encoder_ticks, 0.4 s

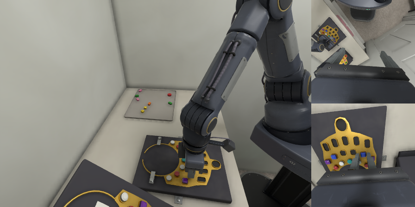R joints -3 35 -15 102 -17 42 51, 464 -282 46, 0 0 -100, 76 65 0, 22. L joints -42 24 5 55 -17 115 42, 376 31 467, 0 0 -100, 0 100 0, 110. Torso joints 505. Base. Camera 722 -117 518, -50 -65 -57, -77 64 -5
2019,2442,1872,3203,1859,2531,2630,22,1568,2324,2106,2670,1851,3359,2522,110,505,0,0,2048

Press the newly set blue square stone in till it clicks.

2022,2451,1872,3204,1860,2523,2631,0,1568,2324,2106,2670,1851,3359,2522,110,505,0,0,2048
